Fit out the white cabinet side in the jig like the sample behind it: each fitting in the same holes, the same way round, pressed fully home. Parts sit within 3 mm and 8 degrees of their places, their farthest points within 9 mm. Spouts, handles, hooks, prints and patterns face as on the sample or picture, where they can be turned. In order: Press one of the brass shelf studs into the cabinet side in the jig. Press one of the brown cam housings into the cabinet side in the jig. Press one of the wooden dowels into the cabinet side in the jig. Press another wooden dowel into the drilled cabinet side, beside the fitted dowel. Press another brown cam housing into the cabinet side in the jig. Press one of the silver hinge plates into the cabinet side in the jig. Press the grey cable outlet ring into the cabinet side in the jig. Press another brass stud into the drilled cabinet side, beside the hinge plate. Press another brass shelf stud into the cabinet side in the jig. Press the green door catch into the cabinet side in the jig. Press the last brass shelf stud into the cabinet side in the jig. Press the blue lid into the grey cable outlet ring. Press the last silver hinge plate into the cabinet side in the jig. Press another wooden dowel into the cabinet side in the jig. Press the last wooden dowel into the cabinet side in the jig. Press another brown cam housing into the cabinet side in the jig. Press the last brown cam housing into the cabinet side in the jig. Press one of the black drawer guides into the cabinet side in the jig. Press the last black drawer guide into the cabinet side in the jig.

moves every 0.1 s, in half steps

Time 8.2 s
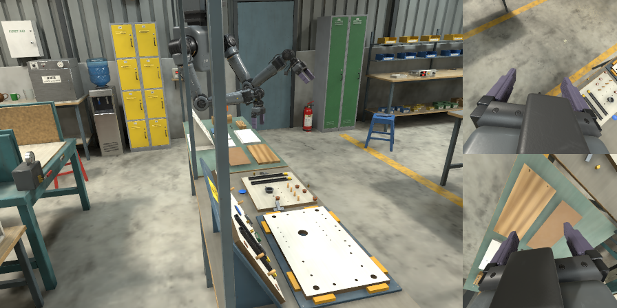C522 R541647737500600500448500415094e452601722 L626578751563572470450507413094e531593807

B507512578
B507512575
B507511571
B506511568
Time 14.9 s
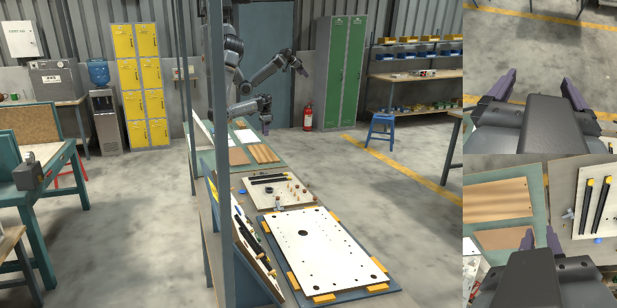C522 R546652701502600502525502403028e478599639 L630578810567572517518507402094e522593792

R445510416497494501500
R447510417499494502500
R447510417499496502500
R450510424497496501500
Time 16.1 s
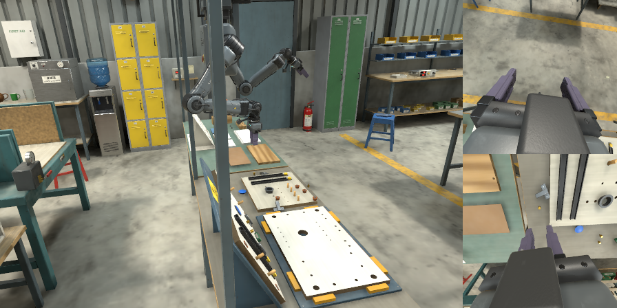C522 R528655672500600500532500405028e449582631 L630578810567572517518507402094e521593792

R500518500e500518496 L500518500e500518500
R500530500e499530497 L500532500e500532500
R500540500e500538500 L500540500e500540500
R500548500e501542498 L500550500e497544498
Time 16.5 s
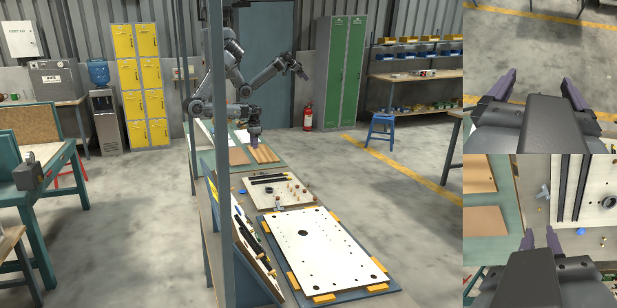C522 R528660672500600500532500405028e450588631 L630583810567572517518507402094e521599792

R500550500e504542498 L500552500e495544497
R500546500e501540498 L500546500e497542498
R500538500e500538500 L500536500e502538501
R500536500e500538500 L500536500e502538501
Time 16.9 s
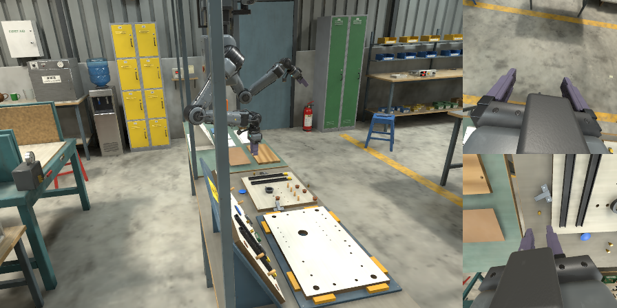C522 R528672672500600500532500405028e450597631 L630595810567572517518507402094e521608791

R500538500e500540500 L500538500e500540500
R499540502e500540500 L500542500e500542500
R500540500e500540500 L500540500e500540500
R501538498e500540500 L500538500e500540500
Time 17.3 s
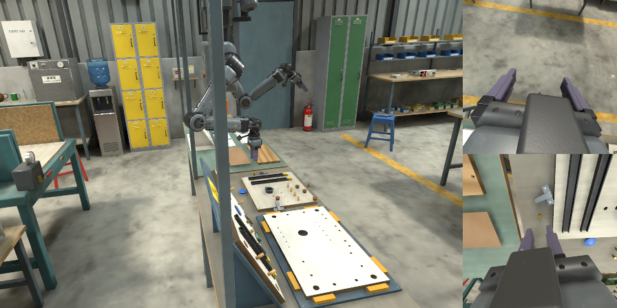C522 R528681672500600500532500405028e450606631 L630604810567572517518507402094e521617791

R500538500e499540502 L500538500e502540501
R499538502e500540500 L500538500e502540501
R500538500e500540500 L500538500e500540500
R500540500e500540500 L500540500e500540500
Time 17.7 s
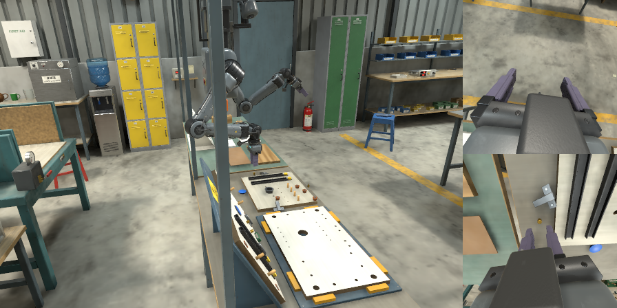C522 R528689672500600500532500405028e450615631 L630612810567572517518507402094e521626791

R500536500e499540502 L498538499e502538501
R500526500e496538502 L500526500e507536504
R500514500e497522501 L500512500e505520503
Re500506500
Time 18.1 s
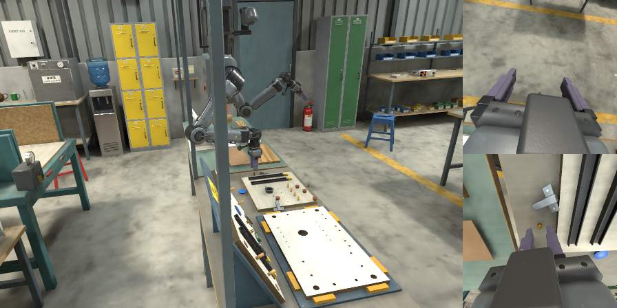C522 R528695672500600500532500405028e449623631 L630618810567572517518507402094e522633792

hold
hold
hold
hold
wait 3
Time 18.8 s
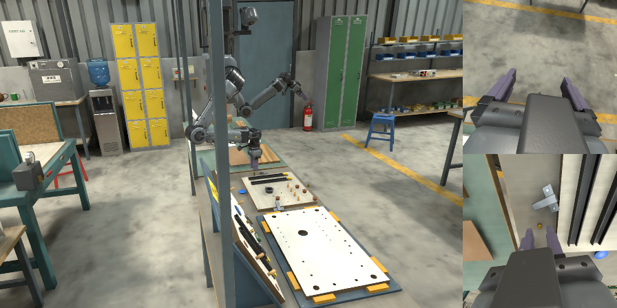C522 R528695672500600500532500405028e449623631 L630618810567572517518507402094e522633792

R502518501
R502534501
R502540501501500498500
R500536500
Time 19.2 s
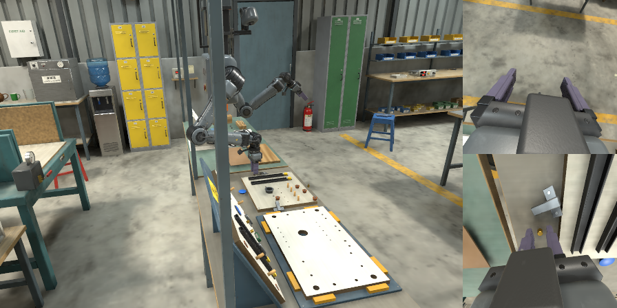C522 R528702672500600500532500405028e451624631 L630618810567572517518507402094e522633792

R497522501
hold
R500502500
R500500500500500500472
R500500500
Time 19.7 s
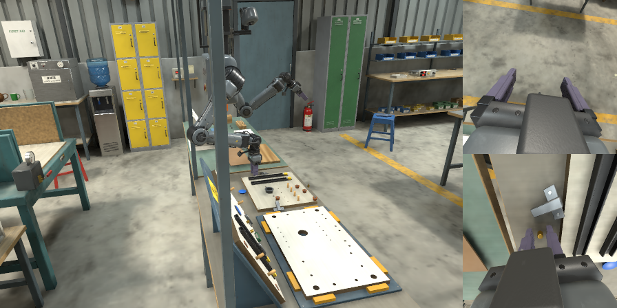C522 R528704673500600500532500405028e452624631 L630618810567572517518507402094e522633792

hold
hold
hold
hold
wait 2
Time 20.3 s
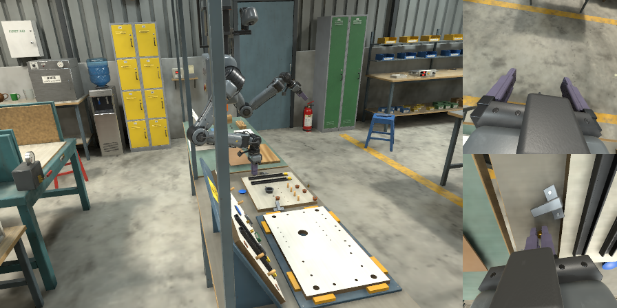C522 R528704672500600500532500405010e451624631 L630618810567572517518507402094e522633792

R500480500
R500460496
R501446475495506504500
R505442449491510507500
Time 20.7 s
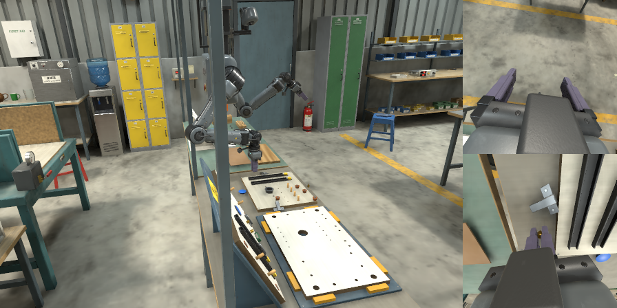C522 R528697670499600499530499405010e449622632 L630618810567572517518507402094e522633792

R509460422487514511500e482502550
R508484400481520512500e498510543
R512492393482522510500e509514528
R512494391483522509500e515516518
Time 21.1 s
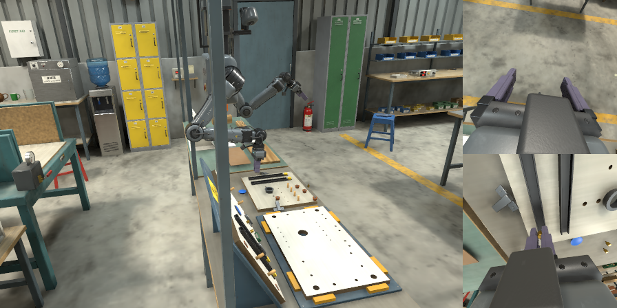C522 R530691650491599489517491402010e446624643 L630618810567572517518507402094e521633792

R510496394484520507500e518518509
R511496392484520504500e523520500
R511496392485522502500e526520499
R511496392487524502500
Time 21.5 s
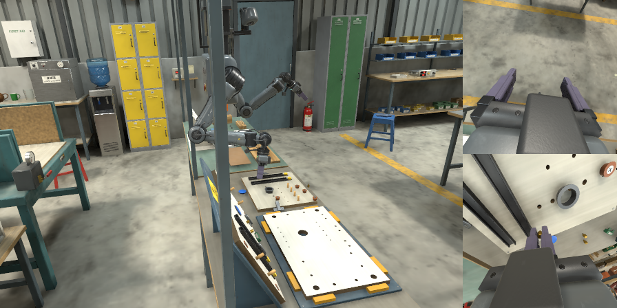C522 R532690630485597481504481402010e451628646 L630618810567572517518507402094e522633792

R511496395488524500500
R511498395489524498500
R511498395489524496500
R511498395490524497500
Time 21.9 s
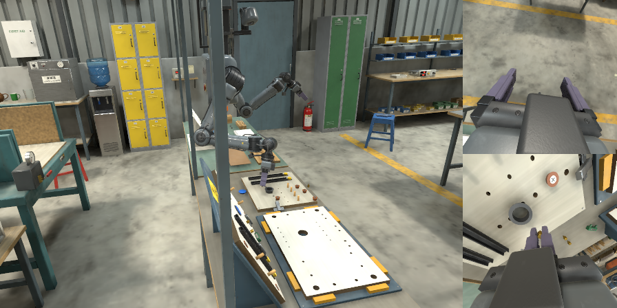C522 R534689604481595476483473405010e459633647 L630618810567572517518507402094e522633792

R511498395491526495500
R511498395493526491500
R510500397496526491500
R510500397498528492500
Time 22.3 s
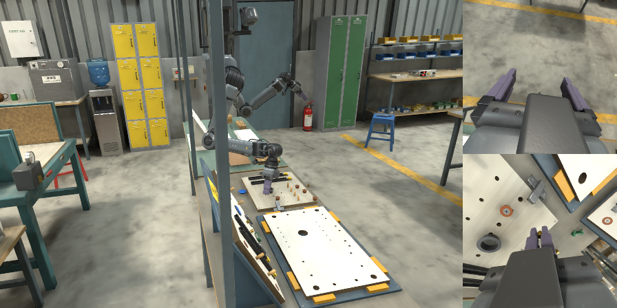C522 R536689584481595476466471410010e472639645 L630618810567572517518507402094e522633792

R510500397499528490500
R510500397500528488500
R509502398501530487500
R512502398503530488500
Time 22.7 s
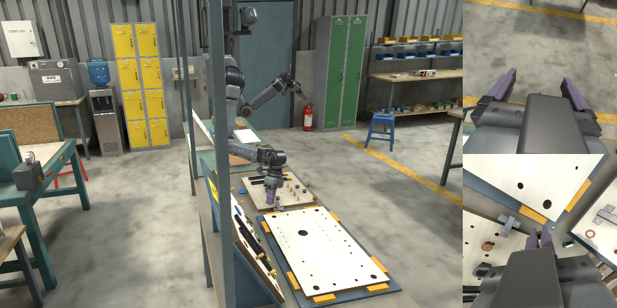C522 R538689561484597481445475420010e489642638 L630618810567572517518507402094e522633792

R512502398505532487500
R510502397506532485500
R510502401506532485500
R510502406508530486500
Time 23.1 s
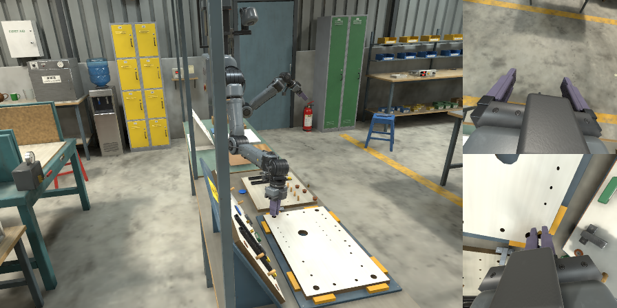C522 R540690537492599491423488437010e506638624 L630618810567572517518507402094e522633792

R510502408510530487500
R511504416512528488500
R507512441508520491500
R503520472503510495500
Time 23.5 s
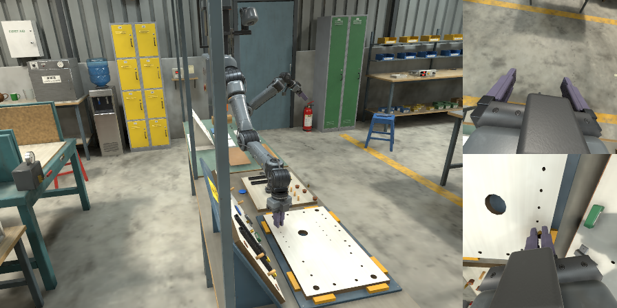C522 R542692520499600500412499453010e517625606 L630618810567572517518507402094e522633792

R500518493
R501506498
hold
hold
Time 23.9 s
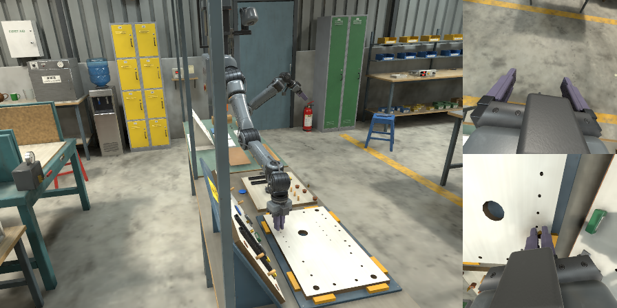C522 R542694519500600500411500454010e518624605 L630618810567572517518507402094e522633792

hold
R508502498
R515502495497500501500
R512500496
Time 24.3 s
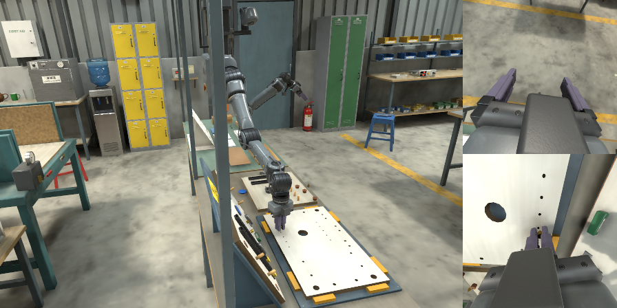C522 R544694518500600499411499454010e519623604 L630618810567572517518507402094e522633792

R504504500
R499508502
R500508500
R500508500
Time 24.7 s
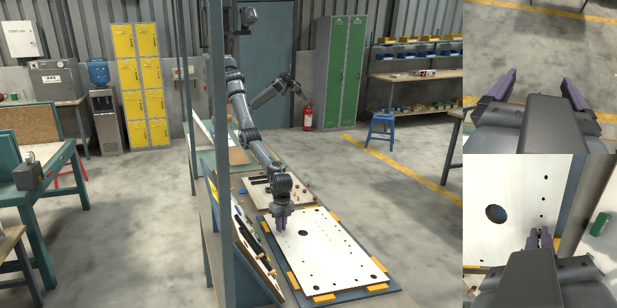C522 R544696518500600499411499454010e519623604 L630618810567572517518507402094e522633792

R500508500
R500510500
R499510502
R500514504
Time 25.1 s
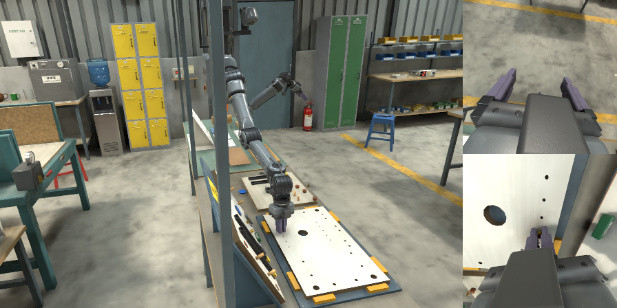C522 R544697518500600499411499454010e519623604 L630618810567572517518507402094e522633792

R498520508502500501500
R498522508
R497522510
hold
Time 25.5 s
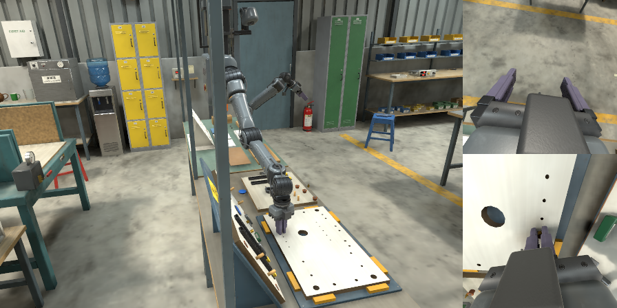C522 R544699518500600499411499454010e519622603 L630618810567572517518507402094e522633792

R497518510
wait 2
R497508505500500500500
R500502500500500500510
R500500500500500500509
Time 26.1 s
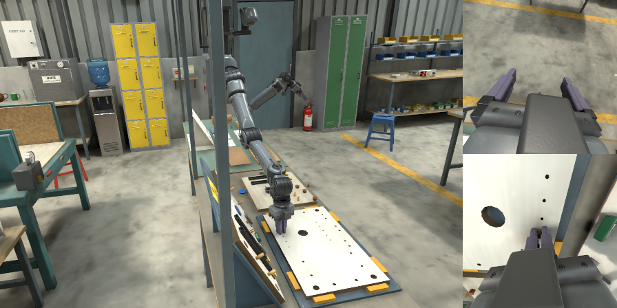C522 R544699518500600500411500454010e520622603 L630618810567572517518507402094e522633792

hold
hold
R498498499
R498492499
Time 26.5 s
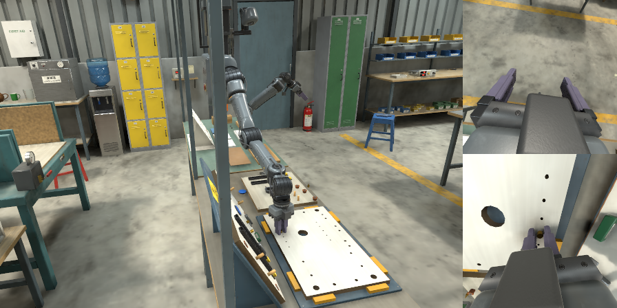C522 R544698518500600499411500454019e519622603 L630618810567572517518507402094e522633792

R500484500
R500482500
R500484500
R500492500
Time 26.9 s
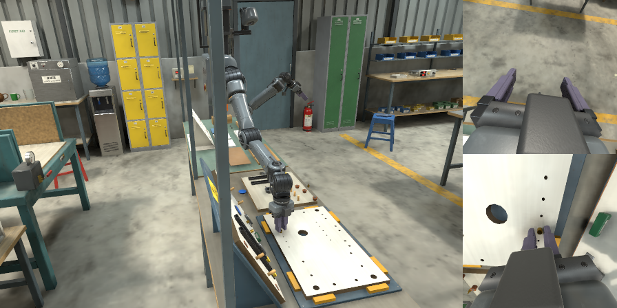C522 R544695518500600499411500454019e519623604 L630618810567572517518507402094e522633792

hold
hold
R500500500502500501481
hold
hold
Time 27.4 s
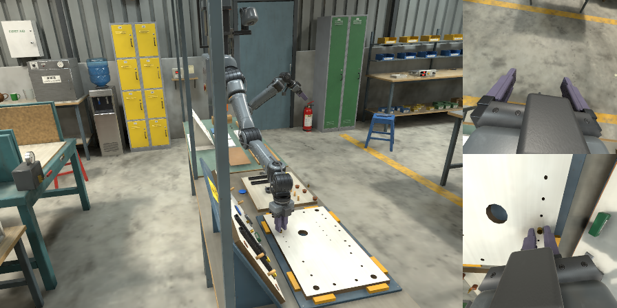C522 R544695518500600500411500454019e519622603 L630618810567572517518507402094e522633792

hold
hold
hold
R499504502
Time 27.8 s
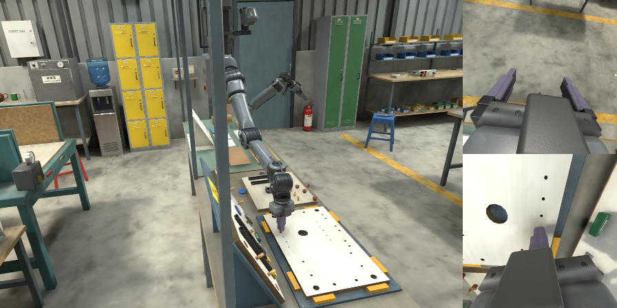C522 R544695518500600500411500454000e519622603 L630618810567572517518507402094e522633792

R499514506
R498524511
R497528512503500499500
R496540519504500500500
